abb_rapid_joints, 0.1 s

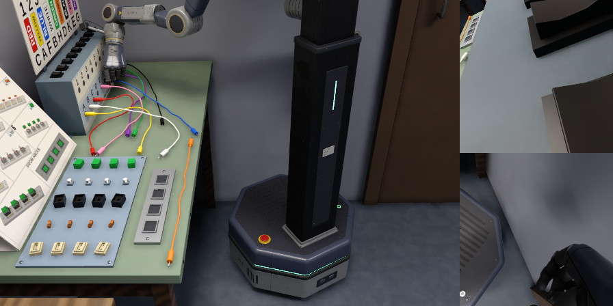R joints 73 -40 3 93 11 -52 -83, 71 -243 693, -50 0 -86, 86 0 -50, 9, tips 18 30 107, 18 65 108, 6 43 74, -10 40 66, -21 39 60. L joints 40 35 -11 47 -25 -97 136, 377 551 827, 12 17 -98, 95 -30 7, 0, tips 12 -36 105, 19 -56 108, 6 -45 63, -10 -43 56, -22 -42 51. Torso joints 691. Base. Camera -1093 826 1531, 73 -37 -58, -47 -88 -4
T_ROB_R: MoveAbsJ [73.5,-39.8,3.4,92.9,11.2,-52.0,-82.9], vmax, fine, tool0;
T_ROB_R: g_MoveTo 9.2;
T_ROB_R: Set_thumb [17.5,29.7,106.5];
T_ROB_R: Set_index [17.5,64.6,107.8];
T_ROB_R: Set_middle [6.3,43.2,74.2];
T_ROB_R: Set_ring [-9.6,39.9,66.2];
T_ROB_R: Set_little [-21.4,39.1,59.7];
T_ROB_L: MoveAbsJ [39.6,35.5,-10.9,46.8,-25.2,-96.9,135.5], vmax, fine, tool0;
T_ROB_L: g_MoveTo 0.0;
T_ROB_L: Set_thumb [11.8,-36.4,105.1];
T_ROB_L: Set_index [18.5,-56.1,108.0];
T_ROB_L: Set_middle [6.3,-44.7,62.9];
T_ROB_L: Set_ring [-10.0,-43.0,55.9];
T_ROB_L: Set_little [-21.9,-41.9,51.0];
Set_torso [691.3];
Set_base [0.0,0.0,0.0];

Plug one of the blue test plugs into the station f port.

T_ROB_R: MoveAbsJ [73.5,-40.0,3.2,93.0,11.1,-51.9,-82.8], vmax, fine, tool0;
T_ROB_R: g_MoveTo 9.3;
T_ROB_R: Set_thumb [17.5,29.0,106.4];
T_ROB_R: Set_index [17.8,65.0,107.8];
T_ROB_R: Set_middle [6.3,43.3,74.5];
T_ROB_R: Set_ring [-9.7,39.5,66.0];
T_ROB_R: Set_little [-20.9,39.1,59.4];
T_ROB_L: MoveAbsJ [39.6,37.9,-10.3,43.5,-24.7,-96.0,136.1], vmax, fine, tool0;
T_ROB_L: Set_thumb [21.2,-60.0,89.5];
T_ROB_L: Set_index [24.6,-32.2,88.7];
T_ROB_L: Set_middle [6.3,-44.5,62.6];
T_ROB_L: Set_ring [-10.1,-43.2,55.7];
T_ROB_L: Set_little [-21.5,-41.9,51.0];
